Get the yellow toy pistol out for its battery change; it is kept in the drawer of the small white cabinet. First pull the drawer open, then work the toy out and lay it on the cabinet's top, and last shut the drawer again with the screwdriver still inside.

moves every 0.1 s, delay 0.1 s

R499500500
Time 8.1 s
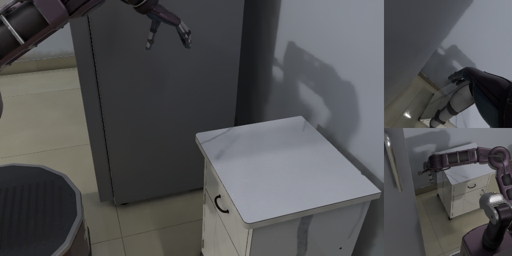C533 R483591489500600500595500530081t513490603i518589604m503590605r489590602l476588586e452537414

R499497500
R499491500e500491500
R499482501e500482500
R499474501e500475500
R499470501e499474500
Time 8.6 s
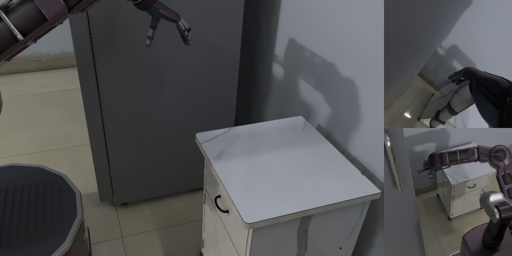C533 R483586489500600500595500530081t513490603i518589604m503590605r489590602l476588586e452532414

R500471500e499475500
R499474500e499476500
R499478500e500477500
R499477500e500477500
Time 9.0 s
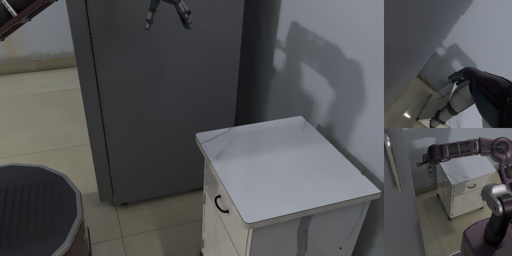C533 R483577489500600500595500530081t513490603i518589604m503590605r489590602l476588586e452524414

R500478500e501478500
R499481501e501479500
Re502486501
R499496501
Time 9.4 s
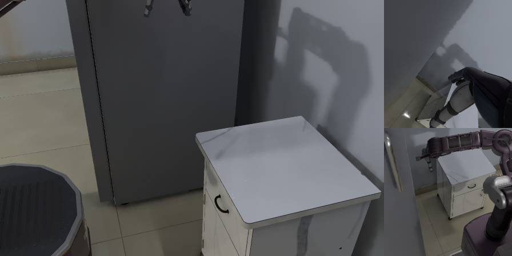C533 R483569489500600500595500530081t513490603i518589604m503590605r489590602l476588586e452516414

hold
hold
hold
R499499500
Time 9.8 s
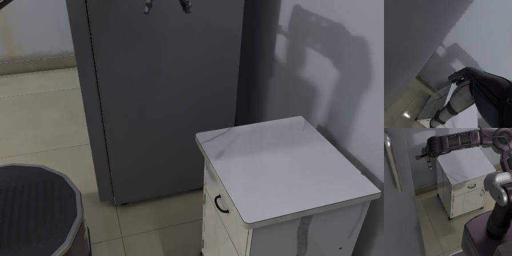C533 R483568489500600500595500530081t513490603i518589604m503590605r489590602l476588586e452514414

hold
R498502501501501502500
R495507502504504506500
R492514504507507512500
R489520506510511518500
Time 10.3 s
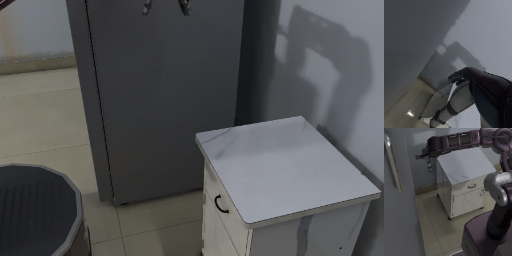C533 R482570490492600505596506526081t513490603i518589604m503590605r489590602l476588586e453516414

R486525507512515524500e515527496
R483529508514519530500e517534494
R480531508515523536500e518541492
R479531509515528542500e517546490
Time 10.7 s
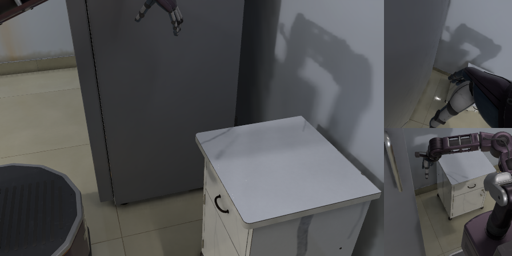C533 R476579493465591524594534510081t513490603i518589604m503590605r489590602l476588586e458524413

R479530508514532548500e516552488
R480529506512536552500e514557487
R484527503509538556500e510561484
R489526500506540561500e505565481
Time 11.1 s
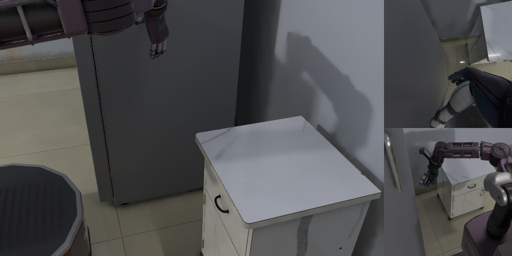C533 R466590497437543564544588484081t513490603i518589604m503590605r489590602l476588586e465549407

R496526495502542566500e499569478
R503527490499541569500e492569475
R509530483496540571500e486568472
R514534476495537573500e479566470
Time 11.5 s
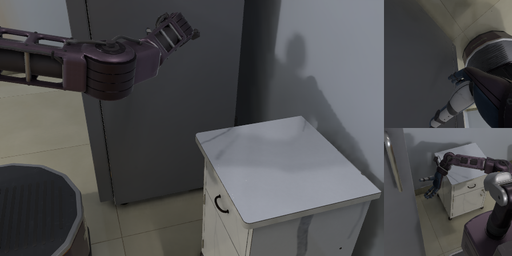C533 R468599495467495594448584486081t513490603i518589604m503590605r489590602l476588586e463575398

R519538467494535574500e473562468
R522542459495532574500e468557466
R522546452496529573500e464551466
R521550446497527571500e461545466
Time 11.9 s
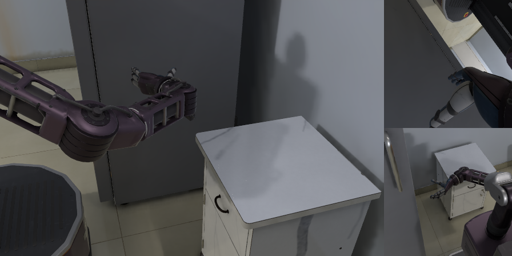C533 R477613483513494599402514514081t513490603i518589604m503590605r489590602l476588586e455592388

R518551441499524566500e459537467
R513550437502523561500e460531468
R509549434504522557500e459525469
R506545435506520551500e462518472
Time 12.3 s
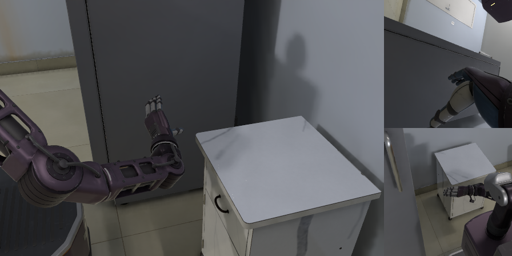C533 R485635456540523589443430544081t513490603i518589604m503590605r490590602l476588586e436610372

R503540438506518544500e466513475
R500536441507516538500e469510478
R497529448507514531500e473507481
R497523456506512525500e478504485
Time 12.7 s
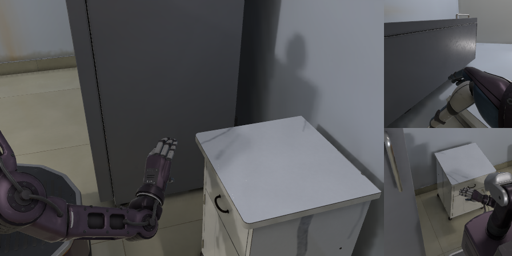C533 R485649435543537583492411544081t513490603i518589604m503590605r489590602l476588586e426613365

R497517466505510519500
R497511476503507513500
R498507486502504507500
hold
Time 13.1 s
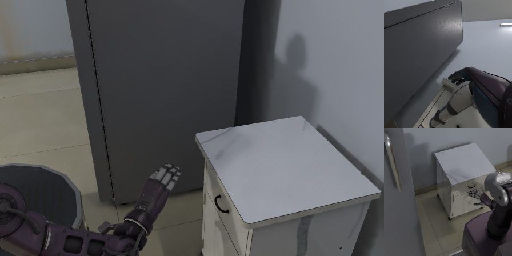C533 R484656422543542580520409538081t513490603i518589604m503590605r489590602l476588586e419614359

hold
hold
hold
hold
R499499501
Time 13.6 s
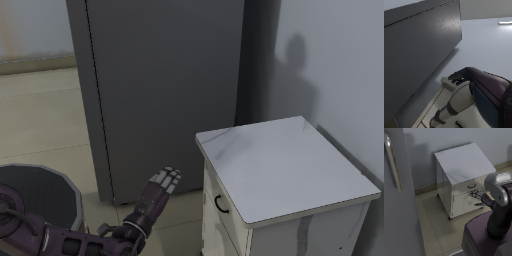C533 R484656421543542580520409537081t513490603i518589604m503590605r489590602l476588586e418614359

hold
hold
hold
R504501500500504500500t500506501i500494501m500493500r500493500l500495503
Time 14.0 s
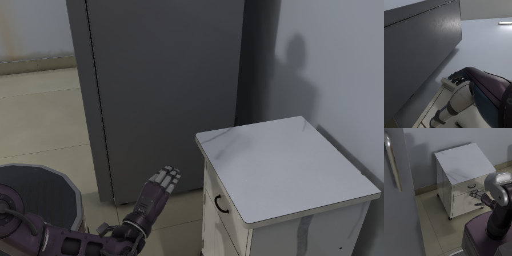C533 R484656421543542580520409537081t513490603i518589604m503590605r489590602l476588586e418614359

R509502499500509500500t500512501i500488501m500488500r500488500l500491504
R515504498500515500500i500487501m500488500r500488500l500491504
R518504497500519500500t500512500i500489500m500488500r500488500l501492503
R520505497500520500500t500512500i500489500m500488500r500488500l500487502
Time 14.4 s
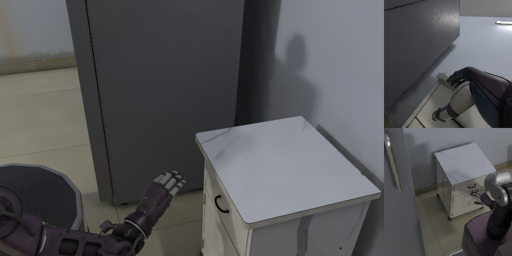C533 R489657421553542574525409534064t513501604i518576606m503578605r490578602l476579590e417616360

R520505497499520500500t500513500i500489500m500488500r500488500l500483502
R520505497499521500500t500513500i500489500m500488500r500488500
R520505498500521500500t500502500i500499500m500499500r500495500l500497500
R521505498500521500500t501512498i500494499m500497499r500495500l500498500
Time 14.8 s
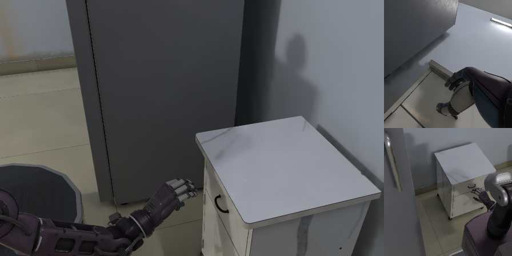C533 R498659419573542554534409525035t513516605i518563606m503563605r490563602l476562592e412622368

R521506497500521500500t500503500i500496500m500496500r500497500
R522506498500520500500t500503500i500495500m500495500r500497500
R523507499500519500500i500499500m500498500
R521506501499513500500t501512497i500493498m500498499
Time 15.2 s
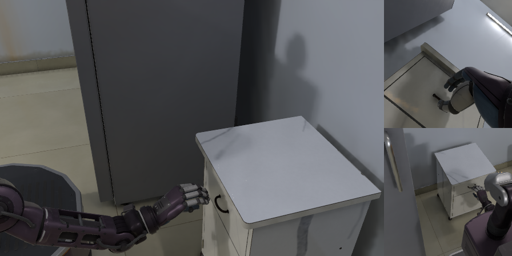C533 R506661417583542536539409516028t513519604i518559605m503560605r490560602l476561592e410626376

R517505503500508500500t500499500i500499500m500499500
R514504504t500507498i500495499m500497499
R512503504t499495502i500503501m500500501
R509502503
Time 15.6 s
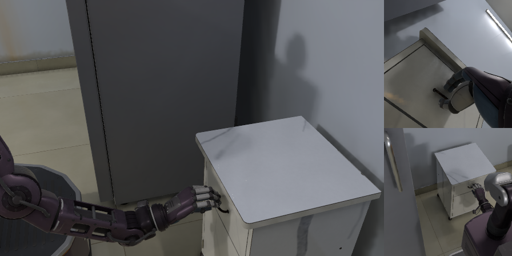C533 R513663418586542528540409512020t513524603i518556605m503558604r490560602l476561592e415626386

R507502503t500495501m500501501
Rt500498500
hold
hold
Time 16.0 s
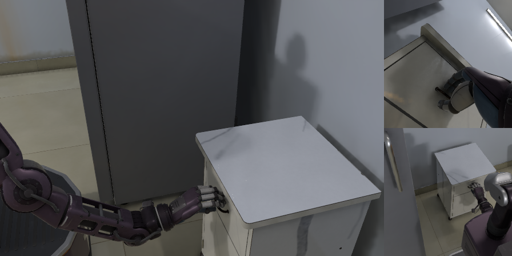C533 R515664419586542528540409512026t513520604i518558605m503559605r490560602l476561592e420625389

hold
hold
hold
R500500499
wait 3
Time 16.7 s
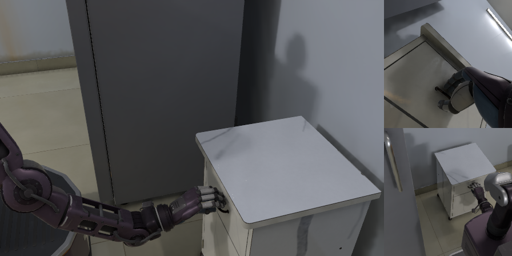C533 R515664418586542528540409512026t513520604i518559605m503559605r490560602l476561592e420625388

Rt500505500i500495500m500494500r500495500l501495500
hold
Rt500505500i500495500m500494500r500495500l500495500
Rt500504500i500495500m500494500r500495500l500494500
